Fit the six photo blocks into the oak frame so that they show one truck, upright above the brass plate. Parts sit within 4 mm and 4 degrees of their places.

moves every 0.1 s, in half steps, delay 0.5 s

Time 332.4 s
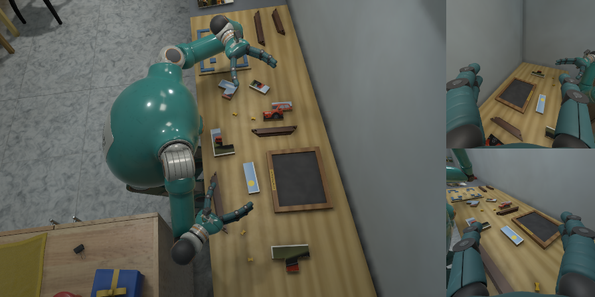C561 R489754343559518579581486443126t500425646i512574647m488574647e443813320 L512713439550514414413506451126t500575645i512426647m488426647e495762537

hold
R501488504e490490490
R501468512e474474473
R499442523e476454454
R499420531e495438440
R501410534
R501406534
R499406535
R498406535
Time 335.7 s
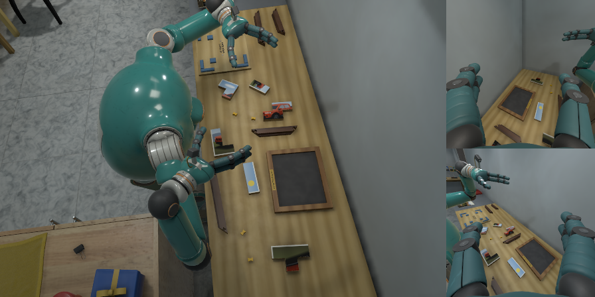C561 R488690358559518579581485443126t500425646i512574647m488574647e463752297 L511689439550514414413507451126t500575645i512426647m488426647e484734542

B498500499
B489497494
B475493486
B463489480
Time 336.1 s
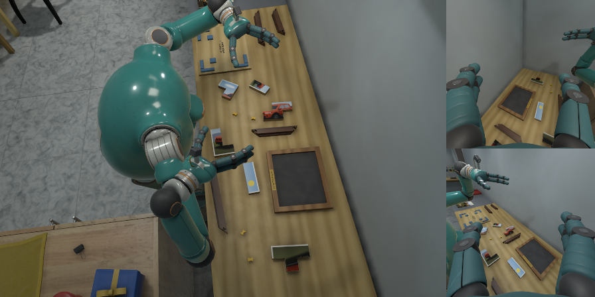C561 R490690358559518579581486443126t500425646i512574647m488574647e465752299 L512690439549514414413506451126t500575645i512426647m488426647e481733543

B459488478
B465490481
B480494489
hold
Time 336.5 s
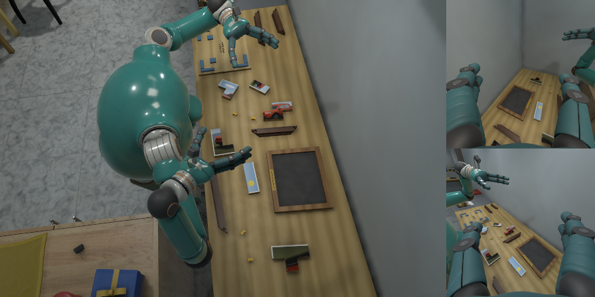C561 R487690357560519578580487442126t500425646i512574647m488574647e463751298 L511690437548514414412506452126t500575645i512426647m488426647e480733542

hold
L507502503
L496498499500500500500
hold
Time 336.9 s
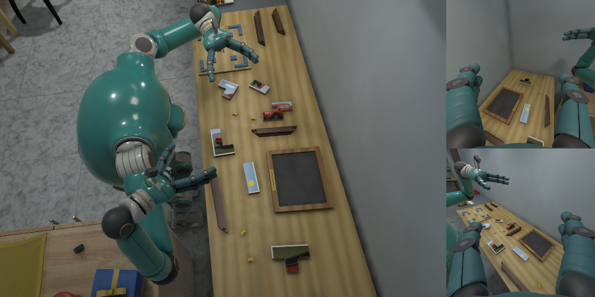C561 R465689344565518574576486437126t500425646i512574647m488574647e440751288 L493689423543514411410507457126t500575645i512426647m488426647e472733531

hold
R502500502
hold
L500500500
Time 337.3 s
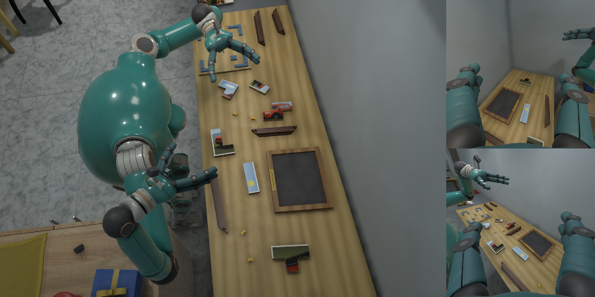C561 R467690345564519574576486437126t500425646i512574647m488574647e438751287 L495690424543514411410506457126t500575645i512426647m488426647e471733530

hold
R505502503t500508500i500492500m500492500 L500500500
R510508510498498500500t500512500i500488500m500488500
R521518520497496503500t500511500i500489500m500489500
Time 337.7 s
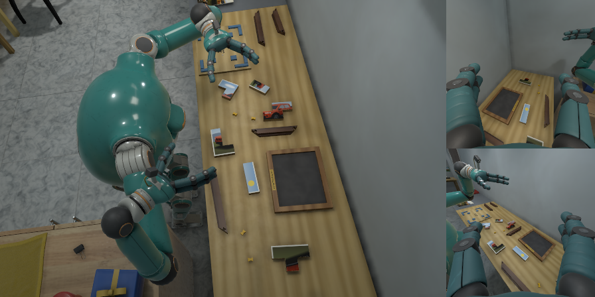C561 R466690345565518574576486437126t500425646i512574647m488574647e438751287 L495690424543514411410506457126t500575645i512426647m488426647e471733530

R534528532497494503500t500508499i500490499m500490499
R547538547495490503500t500507500i500489500m500489500
R558548557491488506500t500506500i500489500m500489500
R561556562489486506500t500506500i500488500m500488500
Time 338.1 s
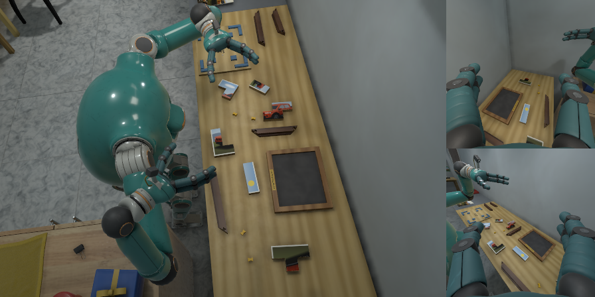C561 R467690345564519574577486437121t500430646i512568647m488568647e438751287 L495690424543514411410506457126t500575645i512426647m488426647e471733530

R559558565489486506500t500507500i500489500m500489500
R555560564491486506500t500508500i500489500m500489500
R551560563491486504500t500508500i500495500m500495500
R546560561489484505500t500509500i500495500m500495500
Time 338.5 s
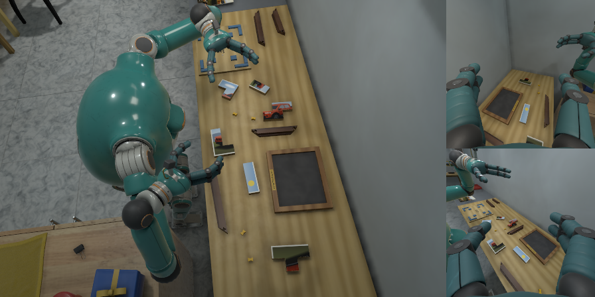C561 R475697354559523577581486443095t500442646i512554647m488554647e440755289 L495690424543514411410506457126t500575645i512426647m488426647e471733530

R542558558489484505500t500509500i500496500m500496500
R537560555489486505500t500509500
R530560555489486505500t500505499i500492499m500492499
R526560552488486503500t500502500i500499500m500499500
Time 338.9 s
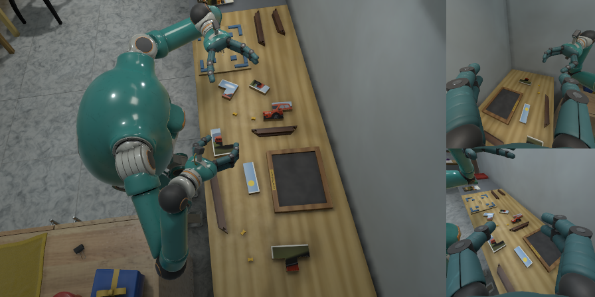C561 R486708366550531581586486452076t500449646i512542647m488542647e443758292 L495690424543514411410506457126t500575645i512426647m488426647e471733530

R521558551486486503500t500501500
R515558550486486503500
R510560547488486503500
R506560546488486503500
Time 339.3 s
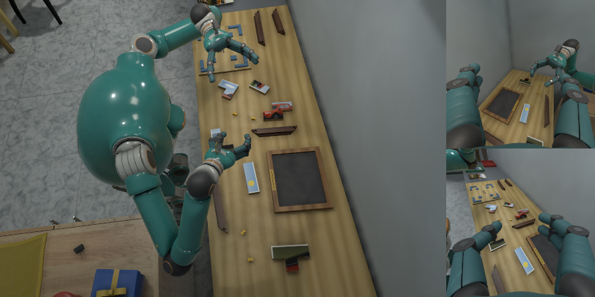C561 R495723381537541583593485465059t500461646i512537647m488537647e448759294 L495690424543515411410506457126t500575645i512426647m488426647e471733530

R502558545488484503500
R495558542488484503500
R491560541488486503500
R486560540488486501500
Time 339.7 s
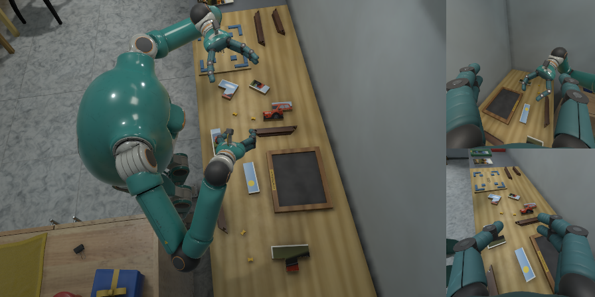C561 R499736393527550582596485478056t500462646i512536647m488536647e454758297 L495690424543514411410506457126t500575645i512426647m488426647e471733530

R481558537488484501500
R475558534488484501500
R470558533488484501500
R466558532487484499500
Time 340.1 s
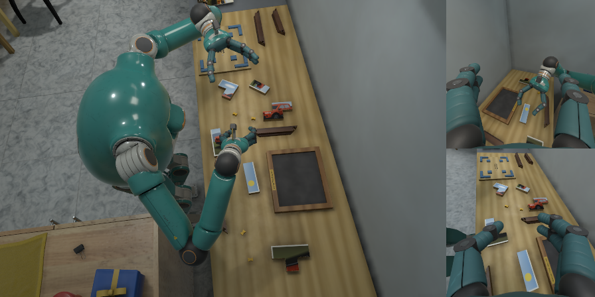C561 R499750402516557580598485491057t500462646i512536647m488536647e460760301 L495690424543514411410506457126t500575645i512426647m488426647e471733530

R461560529487486499500
R455562528488486501500
R451562527488484501500
R448564524487484499500
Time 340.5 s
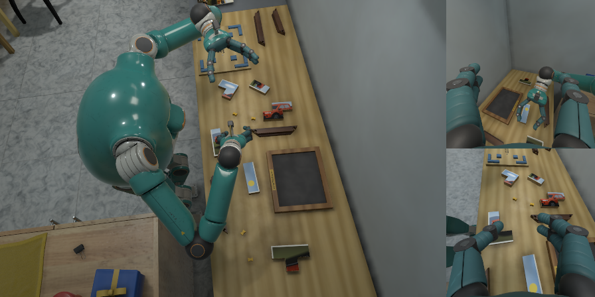C561 R494763410507565576599485504057t500462646i512536647m488536647e463764306 L495690424543514411410506457126t500575645i512426647m488426647e471733530

R449564519489486498500
R456558514491490498500
R467548509494492499500
R479534507496494499500
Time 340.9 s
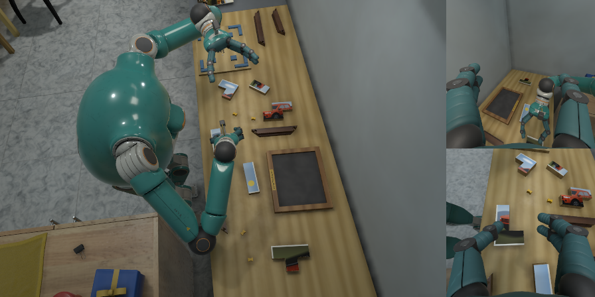C561 R486775416500571571598486515057t500462646i512536647m488536647e465768311 L495690424543514411410506457126t500575645i512426647m488426647e471733530

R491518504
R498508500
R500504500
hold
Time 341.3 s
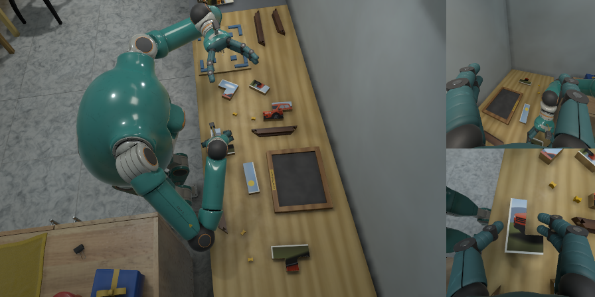C561 R475790420494577564595486527057t500462646i512536647m488536647e463774315 L495690424543514411410506457126t500575645i512426647m488426647e471733530

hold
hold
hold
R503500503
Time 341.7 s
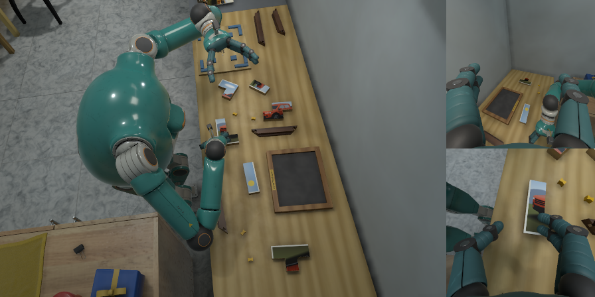C561 R473794421493577563595486529057t500462646i512536647m488536647e462776316 L495690424543514411410506457126t500575645i512426647m488426647e471733530

R504498509
R508498519
R512498528
R516498537500502500500
R520500543
R519500539
R515500531500502500500e516510537
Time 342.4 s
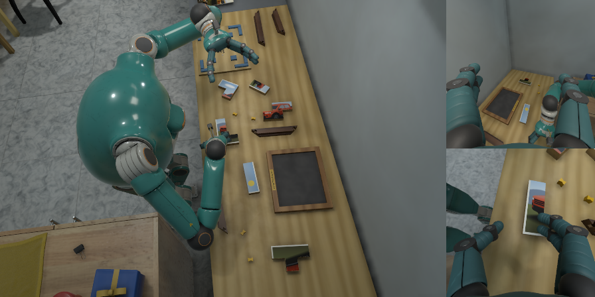C561 R473794422493577563595486528057t500462646i512536647m488536647e463776317 L495690424543514411410506457126t500575645i512426647m488426647e471733530

R509502523e508510527
R505502513
R503500505
hold
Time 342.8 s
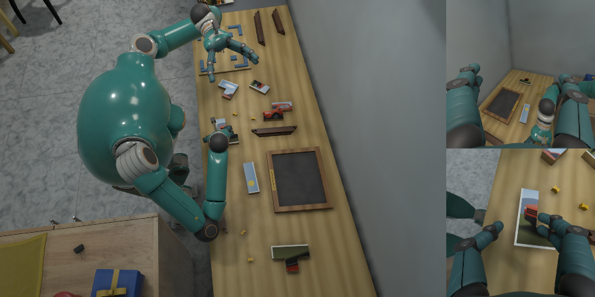C561 R476793430493577563595486528057t500462646i512536647m488536647e468778325 L495690424543514411410506457126t500575645i512426647m488426647e471733530

hold
hold
hold
R500512498
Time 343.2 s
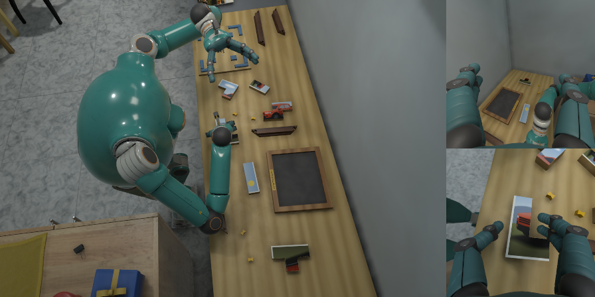C561 R479794435493578563595486527057t500462646i512536647m488536647e470779330 L495690424543514411410506457126t500575645i512426647m488426647e472733530

R499524496
R499530496
R500528498t500504500i500497500m500497500
R500522500t500505499i500496499m500496499
R500514500t500503500i500497500m500497500
Rt500506499i500495499m500495499
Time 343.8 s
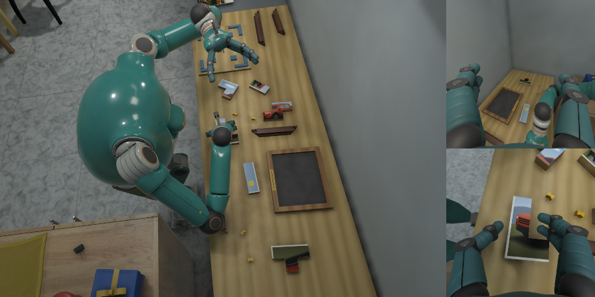C561 R479795435494577563595486527057t500462646i512536647m488536647e470779330 L495690424543514411410506457126t500575645i512426647m488426647e471733530

R500502500t500500501i500499500m500499500
Rt500503500i500497500m500497500
Rt500504500i500496500m500496500
Rt500505500
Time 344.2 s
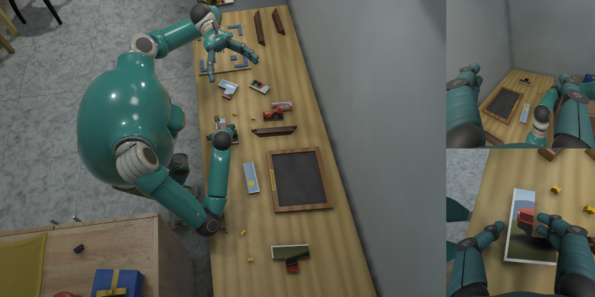C561 R479800434493577563595486527054t500464646i512535647m488535647e467781329 L495690424543514411410506457126t500575645i512426647m488426647e471733530

Rt500501500i500500501m500500501
Rt500508498i500495499m500494499
Rt500516495i500489497m500487497
Rt500521493i500485496m500483495
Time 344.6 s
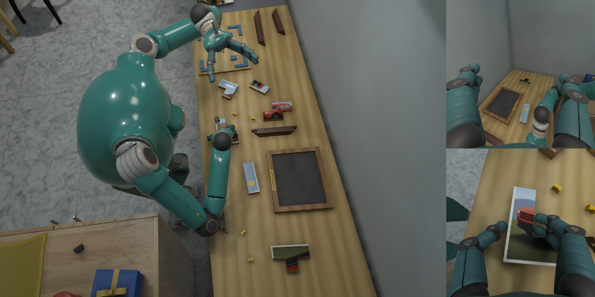C561 R479801434493577563595486527045t500469646i512530646m488530646e467782329 L495690424543514411410506457126t500575645i512426647m488426647e471733530

Rt500516494i500490497
Rt500514496i500495499m500483496
Rt500509498i500501501m500485497
Rt500506499i500504502m500487498
Rt500503500i500507503m500490499
